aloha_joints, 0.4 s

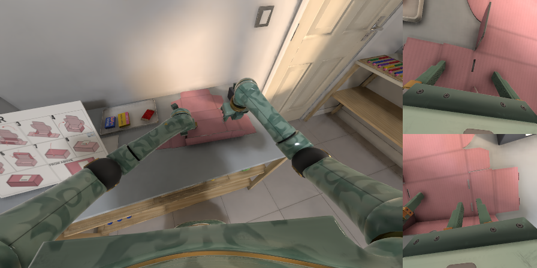R joints 47 20 -36 88 69 -114 59, 574 -174 871, 30 6 -95, 20 -98 0, 30. L joints 50 8 -60 74 41 -93 90, 582 57 798, 49 7 -87, 14 -99 0, 108. Torso joints 330. Base. Camera 140 -5 1356, 58 -4 -81, -8 -100 0
[0.866, 0.132, -1.040, 1.289, 0.713, -1.618, 1.564, 0.98, 0.817, 0.346, -0.625, 1.532, 1.212, -1.992, 1.038, 0.27, 0.330, 0.000, 0.000, 0.000]

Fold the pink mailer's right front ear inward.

[0.857, 0.133, -1.060, 1.265, 0.683, -1.570, 1.560, 0.98, 0.641, 0.552, -0.548, 1.897, 1.370, -2.150, 1.274, 0.03, 0.329, 0.000, 0.000, 0.000]
